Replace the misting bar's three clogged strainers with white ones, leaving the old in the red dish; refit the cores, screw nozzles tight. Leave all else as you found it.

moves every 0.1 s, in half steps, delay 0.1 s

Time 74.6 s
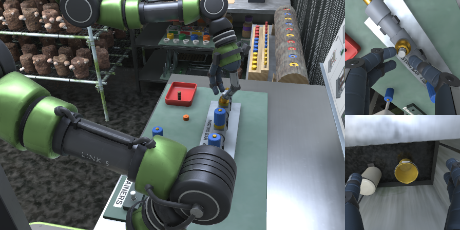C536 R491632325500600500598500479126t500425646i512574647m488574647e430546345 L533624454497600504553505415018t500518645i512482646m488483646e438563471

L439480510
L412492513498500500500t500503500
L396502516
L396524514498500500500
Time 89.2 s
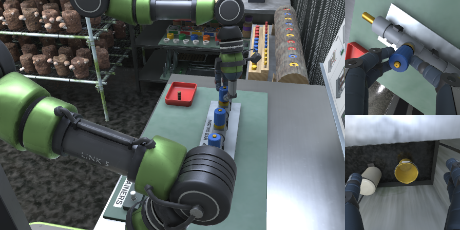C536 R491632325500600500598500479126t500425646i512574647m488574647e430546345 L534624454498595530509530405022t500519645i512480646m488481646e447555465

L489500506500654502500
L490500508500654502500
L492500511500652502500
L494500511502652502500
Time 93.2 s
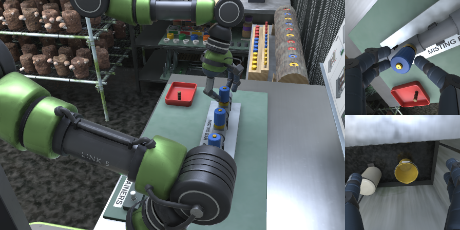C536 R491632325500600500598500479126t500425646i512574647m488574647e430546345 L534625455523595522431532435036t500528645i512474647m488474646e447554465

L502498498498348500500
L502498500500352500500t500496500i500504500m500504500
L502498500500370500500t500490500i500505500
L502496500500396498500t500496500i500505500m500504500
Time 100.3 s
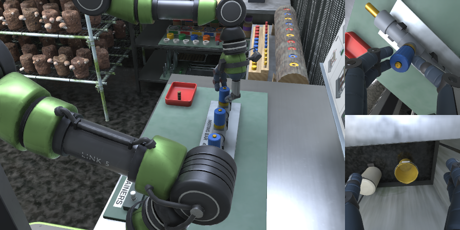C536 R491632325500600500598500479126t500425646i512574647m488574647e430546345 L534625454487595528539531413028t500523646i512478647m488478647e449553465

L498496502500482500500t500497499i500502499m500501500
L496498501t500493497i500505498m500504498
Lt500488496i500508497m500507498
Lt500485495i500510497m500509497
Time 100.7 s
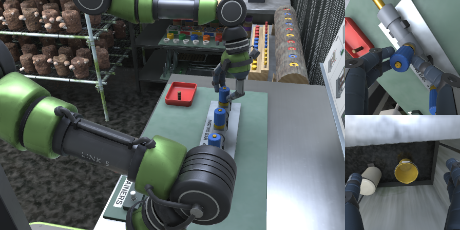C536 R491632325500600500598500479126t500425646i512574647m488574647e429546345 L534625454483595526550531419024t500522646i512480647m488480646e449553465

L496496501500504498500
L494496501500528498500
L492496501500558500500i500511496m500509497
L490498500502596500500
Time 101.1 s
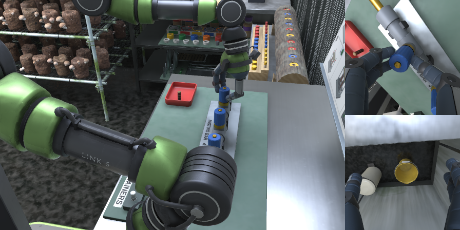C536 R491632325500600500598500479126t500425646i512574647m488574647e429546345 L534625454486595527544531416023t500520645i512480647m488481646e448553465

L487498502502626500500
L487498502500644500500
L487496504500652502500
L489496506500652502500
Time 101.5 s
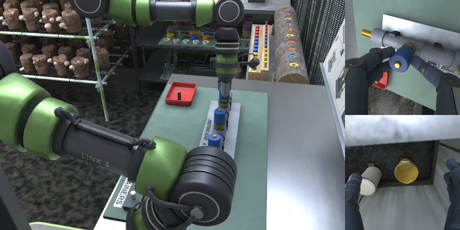C536 R491632325500600500598500479126t500425646i512574647m488574647e429546345 L534625454508595531478532408023t500520645i512480647m488481646e447555465

L491496507500654502500
L492498509502652502500
L494496509502652502500
L494496509502652500500
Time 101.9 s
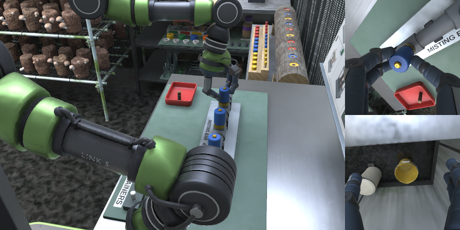C536 R491632325500600500598500479126t500425646i512574647m488574647e429546345 L533625455527595516419531451023t500520645i512481646m488481646e446556466

L496496510500652500500
L499498508500652500500
L501498508502652500500
L503496507502652500500
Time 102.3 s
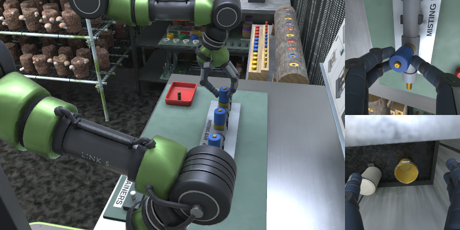C536 R491632325500600500598500479126t500425646i512574647m488574647e430546345 L533625455530595489411532532022t500520645i512481647m488481646e446556466

L503496505502654500500
L504496503500654500500
L504498503500654500500
L504498501500652500500
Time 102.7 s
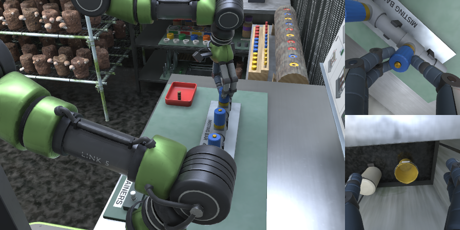C536 R491632325500600500598500479126t500425646i512574647m488574647e430546345 L534625456506595469480531593023t500520645i512480647m488481646e448554466

L502496498500652498500
L503496496500652498500
L501496494500648498500
L501496496500630498500
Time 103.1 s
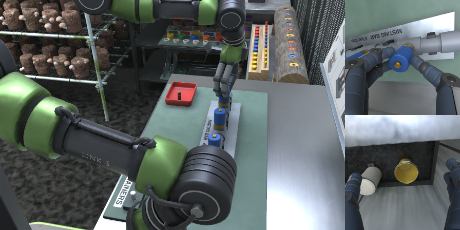C536 R491632325500600500598500479126t500425646i512574647m488574647e430546345 L534625456480595476560531574022t500520645i512480646m488481646e449553466

L499498496500604500500t500490497i500508498m500506498
L496496497500564500500t500497499i500503499m500502499
L496496499498526500500t500501500i500499500m500499500
L493498503498482500500t500502500i500498500m500498500
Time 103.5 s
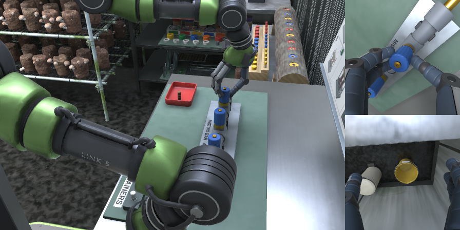C536 R491632325500600500598500479126t500425646i512574647m488574647e429546345 L535625455471595491590531532023t500521645i512480647m488480646e450552466

L493498505498444500500t500503500i500497500m500497500
L491498505500404500500t500504500i500496500m500496500
L491498505500374500500t500504500i500496500m500496500
L491498505500356500500
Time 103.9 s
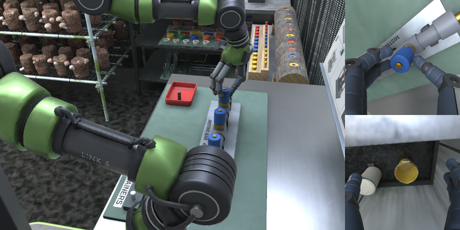C536 R491632325500600500598500479126t500425646i512574647m488574647e429546345 L534625455476595481575531559032t500525646i512476647m488477646e449553466

L491498505500350500500m500498500
L491498505502348500500
L491498503502348500500
L492498501502348500500
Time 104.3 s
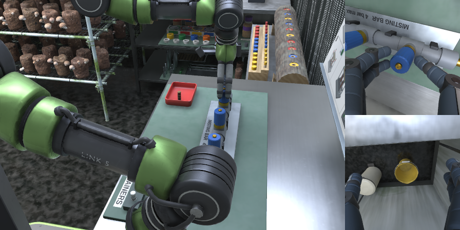C536 R491632325500600500598500479126t500425646i512574647m488574647e430546345 L533625456499595469502531595036t500527646i512474647m488474646e447554466

L490498498500348500500
L490498496500348500500
L492498497500348500500
L495498495500348502500
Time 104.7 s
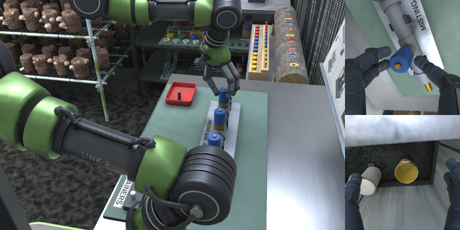C536 R491632325500600500598500479126t500425646i512574647m488574647e430546345 L533625455525595480427532561036t500527646i512474647m488474646e446556466

L495498495500348502500
L497498495500348500500
L497498495500348500500
L499496496500348500500
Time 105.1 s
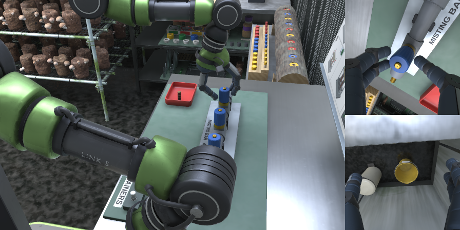C536 R491632325500600500598500479126t500425646i512574647m488574647e430546345 L533625455531595503405531492036t500527646i512474647m488474646e446555466

L501496496498348500500
L503496496498348500500
L503498496498348500500
L502498498498348500500
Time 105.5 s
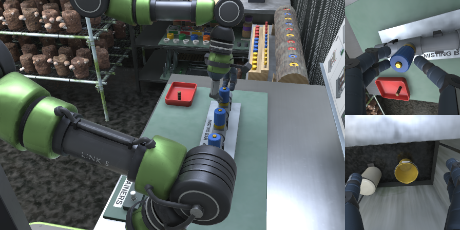C536 R491632325500600500598500479126t500425646i512574647m488574647e430546345 L534625454515595528456532416036t500527646i512474647m488474646e447554465

L502498500500350500500t500496500i500505500m500504500
L502498500498370500500t500495500i500506500
L502498500498396498500t500495500m500505500
L500498500500436498500t500495500i500506500m500504500
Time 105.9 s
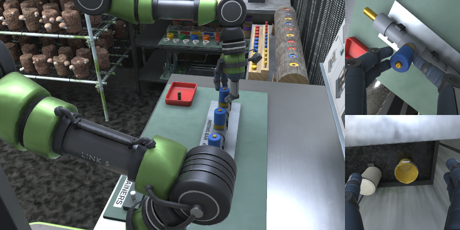C536 R491632325500600500598500479126t500425646i512574647m488574647e430546345 L534625454489595529533531411029t500524646i512478647m488477646e449553465

Lt500501500m500504500
Li500501500m500505500
Lt500494498i500504498m500503499
Lt500488497i500508497m500506498
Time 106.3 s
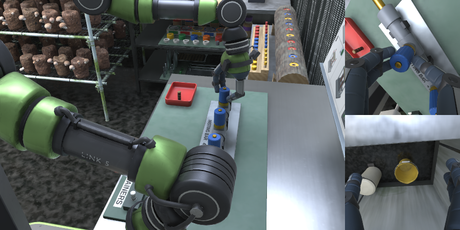C536 R491632325500600500598500479126t500425646i512574647m488574647e430546345 L534625454484595527550531420025t500523646i512481647m488481647e449553465

Lt500485495i500510496m500509497
Lm500509497
L496496501500504500500t500484494i500514495m500512496
L494496501500524500500t500476489i500521491m500519492
L492496501500552500500t500479491i500518493m500517493
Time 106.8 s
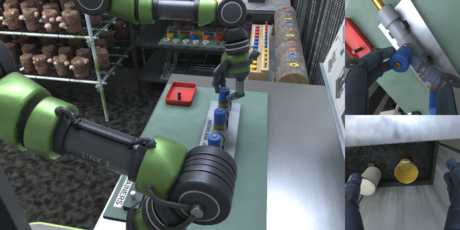C536 R491632325500600500598500479126t500425646i512574647m488574647e429546345 L534625454484595527550531419022t500520645i512481647m488481646e449553465

L490496500500590500500t500481492m500515494
L490496500500618500500t500478490i500519492m500517493
L488496500500634500500t500479491i500518493m500516494
L487496502500640502500t500476490i500520492m500518493
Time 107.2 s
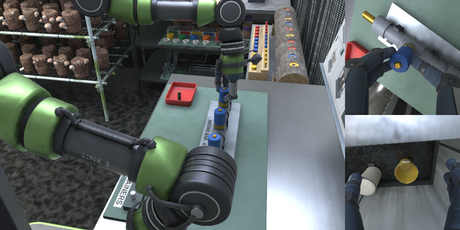C536 R491632325500600500598500479126t500425646i512574647m488574647e429546345 L534625454497595531511531406021t500520645i512482646m488482646e448554465

L489496504500642502500t500474488i500522491m500520492
L489496506500642502500t500479492i500518493m500516494
L491496507500642500500t500478490i500519492m500517493
L492496509502640500500t500479491i500518493m500516494
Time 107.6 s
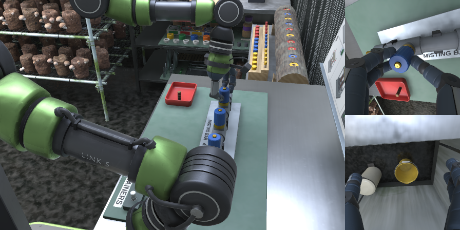C536 R491632325500600500598500479126t500425646i512574647m488574647e429546345 L533625454521595523438531428020t500520645i512482646m488482646e447555465

L494496509502640500500t500478490i500519492m500517493
L494496509502642500500t500479492i500518493m500516494
L497496508502642500500t500477490i500520492m500518493
L499496508500642500500t500474488i500523490m500520491
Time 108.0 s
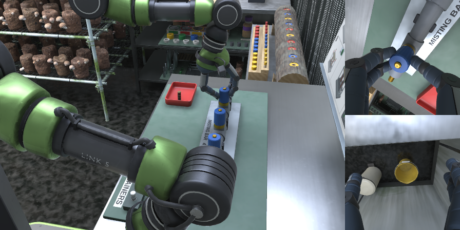C536 R491632325500600500598500479126t500425646i512574647m488574647e429546345 L533625455531595501405531497020t500520644i512482646m488482646e446556466

L501496508500642500500t500479492i500518493m500516494
L501496506500642500500t500481492i500517493m500515494
L501496504502642500500
L503496505502642498500t500478491i500519492m500517493
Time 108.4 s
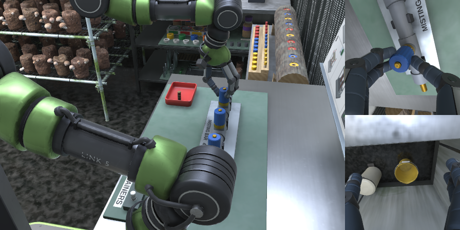C536 R491632325500600500598500479126t500425646i512574647m488574647e429546345 L533625456521595477434531568021t500520644i512482646m488482646e447555466

L504496503500642498500t500479492i500519493
L504496501500640500500t500481492i500517493m500515494
L502496500500628500500
L502496498500612500500
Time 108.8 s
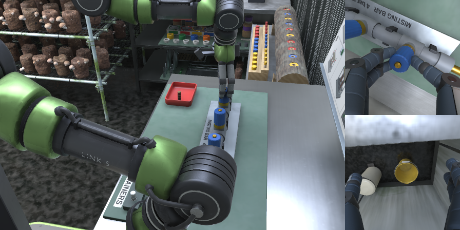C536 R491632325500600500598500479126t500425646i512574647m488574647e430546345 L534625456498595469506531595021t500520644i512482647m488482646e448554466

L500496498500592498500t500478491i500520492m500517493
L498496500500578498500t500476489i500522491m500519492
L498496500498564498500t500473487i500524489m500521491
L498496500498554500500
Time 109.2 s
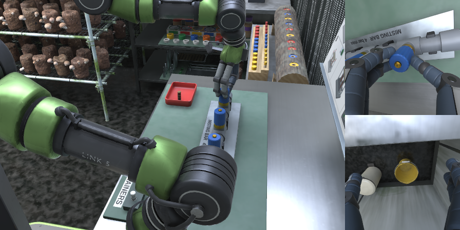C536 R491632325500600500598500479126t500425646i512574647m488574647e429546345 L534625456481595476558530576021t500519644i512481647m488482646e449553466

L496498501498544500500i500526488
L494498501498536500500t500475488i500528487m500518492
L493498503498524500500
L491498505500514502500
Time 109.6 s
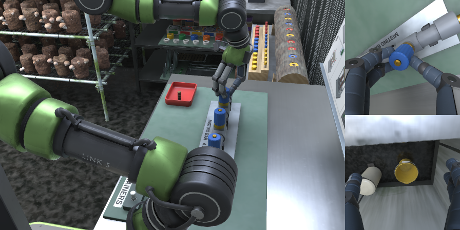C536 R491632325500600500598500479126t500425646i512574647m488574647e429547345 L535625455476595482577530557019t500518643i512480647m488485645e449553466

hold
hold
Lt500475489m500515494
hold
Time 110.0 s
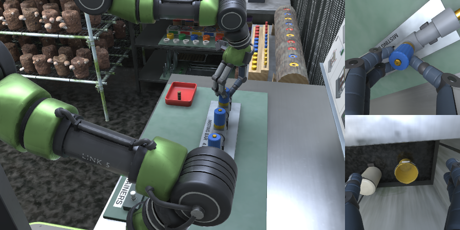C536 R491632325500600500598500479126t500425646i512574647m488574647e429547345 L535625455475596484580530553019t500518644i512479647m488485645e449553465

L496496501500500500500
hold
hold
hold
L496498501500500500500
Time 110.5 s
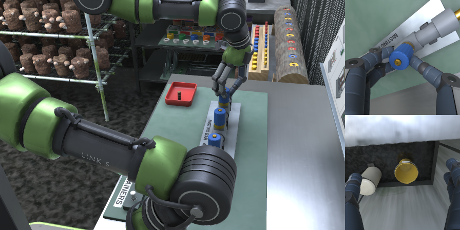C536 R491632325500600500598500479126t500425646i512574647m488574647e429547345 L535625455476596484579529554018t500518644i512479647m488485645e449553465

Lt500476489i500530486
hold
hold
L493498505498504502500t500483493i500522491m500511496
L491498507495508503500t500495498i500507498m500503499
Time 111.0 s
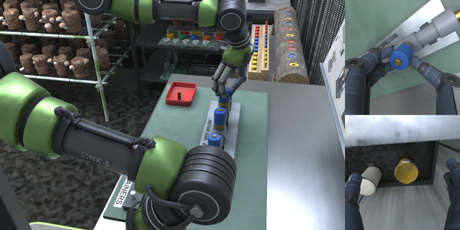C536 R491632325500600500598500479126t500425646i512574647m488574647e429546345 L535625455476596485579528555018t500518644i512479647m488485645e449553465

Lt500501500i500499500m500499500
L491496507t500502500i500498500m500498500
L491488507t500502500i500497500m500496500
L491476507t500504500i500496499m500494500
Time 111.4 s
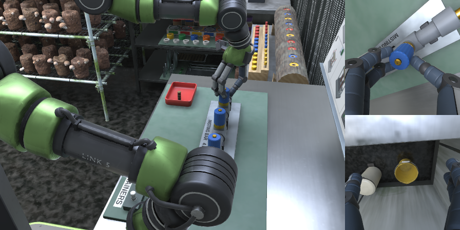C536 R491632325500600500598500479126t500425646i512574647m488574647e429546345 L535625455475595484580530552023t500521644i512477648m488485645e449553466

L493458505t500507501i500495499m500489501
L496446501t500508501i500497499m500490500
L495452493t500504501
L495464485t500501501m500498501
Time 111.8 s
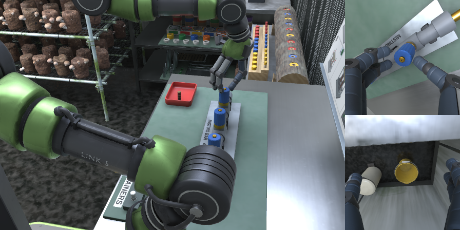C536 R491632325500600500598500479126t500425646i512574647m488574647e429546345 L534620456474595484580530551036t500527645i512473647m488475646e448554466

L490478466500504500500
L485486447500510500500
L479492421500522500500m500501500
L476494406500532500500
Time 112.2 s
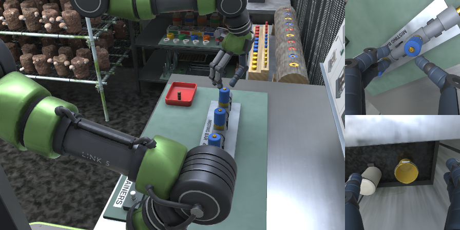C536 R491632325500600500598500479126t500425646i512574647m488574647e430546345 L533615451474595484581530550039t500528646i512473647m488472647e447554464

L475496400500534500500
L478498407500530500500
L482500428500522500500
L488500451500516500500
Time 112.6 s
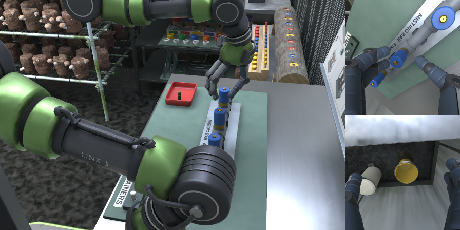C536 R491632325500600500598500479126t500425646i512574647m488574647e429546345 L530615435471595489589530534038t500528646i512473647m488473647e446555457

L492500476
L493498491
hold
L496498501
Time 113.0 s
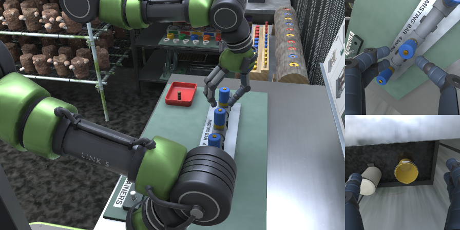C536 R491632325500600500598500479126t500425646i512574647m488574647e430546345 L528615428471595492591530528038t500528646i512473647m488473647e445554454

hold
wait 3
L500498502
hold
hold
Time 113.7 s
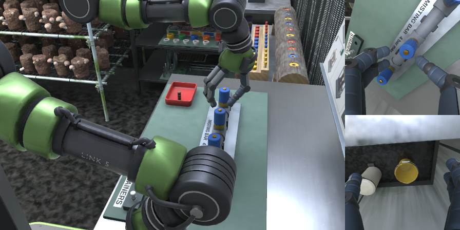C536 R491632325500600500598500479126t500425646i512574647m488574647e430546345 L528615428471595492591531528038t500528646i512473647m488473647e445554454

hold
L498508502
L496520501
L495538503
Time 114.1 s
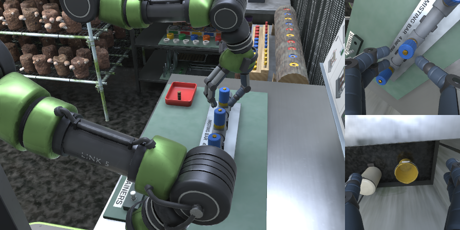C536 R491632325500600500598500479126t500425646i512574647m488574647e430546345 L529615428471595492591530528038t500528646i512473647m488473647e446554454

L495548503498500500500
L495546503
L496536501t500496500i500504500m500505500
L498522502t500492500i500508500m500507500
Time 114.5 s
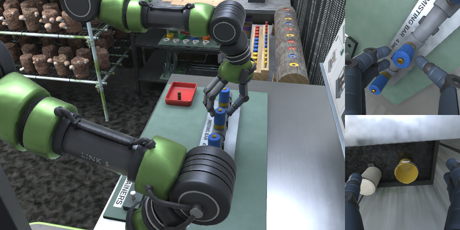C536 R491632325500600500598500479126t500425646i512574647m488574647e430546345 L528623429470595491591531528038t500528646i512473647m488473647e446554454

L498510502500502500500t500492498i500506499m500506499
Lt500497500i500502500m500503500
L498498502500500500500i500505500m500501500
Lt500492498i500507498m500507498
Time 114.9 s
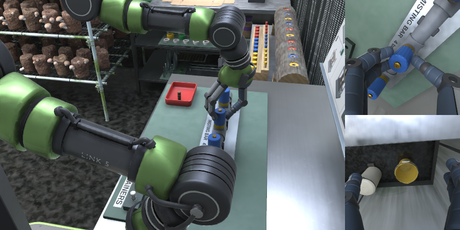C536 R491632325500600500598500479126t500425646i512574647m488574647e430546345 L528626429470595491591531527026t500522645i512478646m488478647e447553454

Lt500481492i500515495m500516494
Lt500476489i500518493m500520493
Lt500481492i500514495m500515495
L496496499i500515494m500517494
Lt500481492i500516494
hold
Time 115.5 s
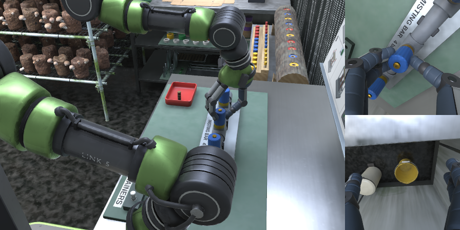C536 R491632325500600500598500479126t500425646i512574647m488574647e430546345 L528626429470595491591531528022t500519644i512481646m488480646e447553454

L496496501500496500500t500480492i500517494m500518494
L495496503500474500500t500479491m500518493
L495496503500444500500i500518493m500519493
L493496505500404500500t500477490i500518493m500520492
L491496505500374500500t500475488i500520492m500522491
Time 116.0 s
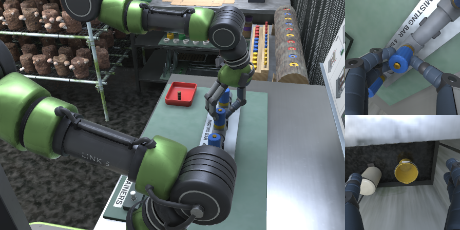C536 R491632325500600500598500479126t500425646i512574647m488574647e429546345 L528626429472595487587531539021t500519644i512481646m488480646e446553454

L491496505500354500500
L489496504500348500500
L489496502500346500500t500475488
L490496500500346502500
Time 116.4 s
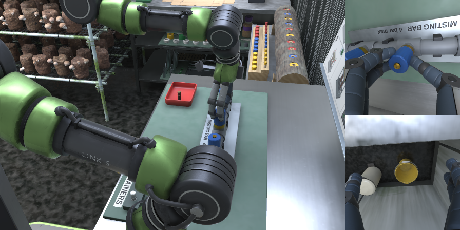C536 R491632325500600500598500479126t500425646i512574647m488574647e430546345 L528626429489595471535531588020t500519644i512482646m488481646e445555455

L490496498500346502500
L492496497500346502500
L493496495500348502500
L495496495500348502500
